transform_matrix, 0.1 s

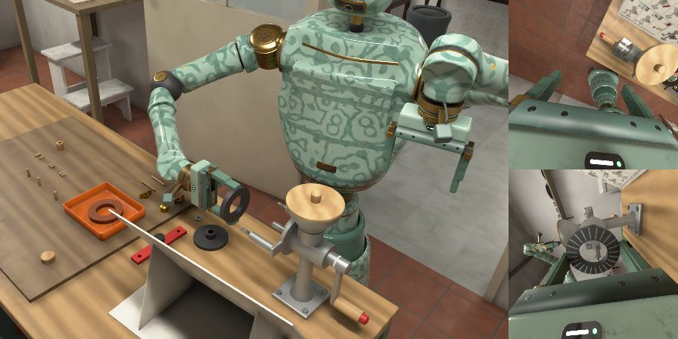R 517 -108 159, 26 97 0, 0 0 -100, 88. L 528 267 379, 0 0 -100, 0 -100 0, 110. Base. Camera 1313 301 879, -75 -34 -57, -44 90 4
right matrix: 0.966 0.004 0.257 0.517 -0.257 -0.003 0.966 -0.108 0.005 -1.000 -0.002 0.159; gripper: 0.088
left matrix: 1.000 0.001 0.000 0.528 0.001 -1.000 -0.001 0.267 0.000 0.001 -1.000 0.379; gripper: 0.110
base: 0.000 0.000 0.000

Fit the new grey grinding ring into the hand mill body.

right matrix: 0.966 0.005 0.257 0.518 -0.257 0.001 0.966 -0.109 0.005 -1.000 0.002 0.159; gripper: 0.078
left matrix: 1.000 0.001 0.000 0.528 0.001 -1.000 0.000 0.266 0.000 0.000 -1.000 0.379
base: -0.006 0.015 -0.011
